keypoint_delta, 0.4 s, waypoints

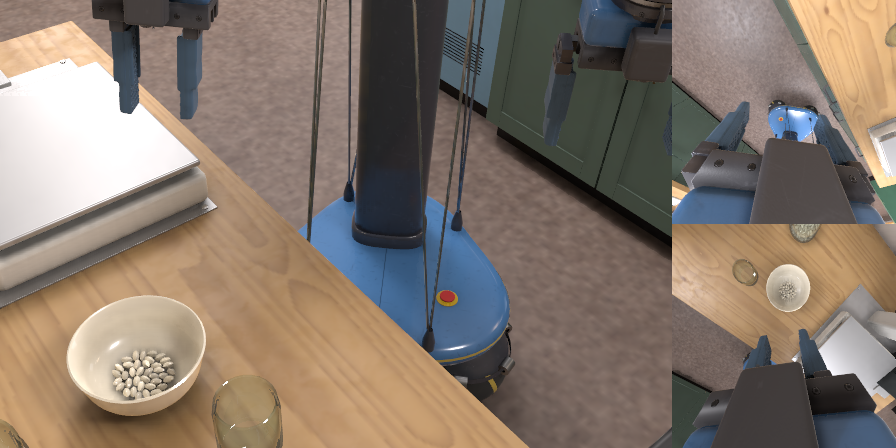R -154 389 591, -9 97 -21, -100 -8 5, 42. L 246 404 567, 0 100 0, -99 0 13, 94. Camera 1557, 0 67 74, 100 -1 0

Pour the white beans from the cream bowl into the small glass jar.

R530494501477482446487470438 L500500500
